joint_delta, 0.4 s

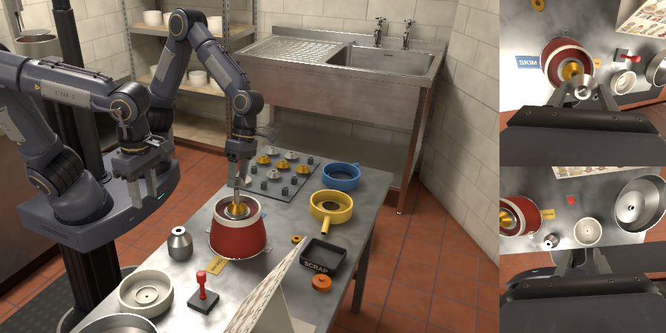R joints 2 6 14 100 -21 79 16, 402 -230 316, 0 0 -100, 1 -100 0, 40. L joints -27 29 -15 98 8 53 8, 470 64 213, 0 -33 -94, 1 -94 33, 57. Torso joints 494. Base. Camera 977 -809 839, -41 77 -50, 88 47 -1

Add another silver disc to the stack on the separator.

L504510504508505480495495 B500500500
